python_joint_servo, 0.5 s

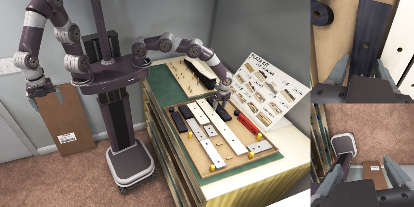R joints 44 -1 5 130 0 46 -44, 249 -369 351, 0 0 -100, 0 -100 0, 94. L joints 47 75 9 52 0 43 -57, 420 575 46, 0 0 -100, -17 -99 0, 61. Torso joints 944. Base. Camera 1053 -237 919, -66 34 -66, 48 88 -2
right.servo_j([0.768, -0.021, 0.092, 2.266, 0.000, 0.805, -0.769])
right.gripper.move(0.094)
left.servo_j([0.822, 1.314, 0.162, 0.907, 0.006, 0.758, -0.996])
left.gripper.move(0.061)
torso.move(0.944)
base.move(0.000, 0.000, 0.000)

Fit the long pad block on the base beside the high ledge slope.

left.servo_j([0.821, 1.317, 0.162, 0.905, 0.004, 0.757, -0.993])
left.gripper.move(0.021)
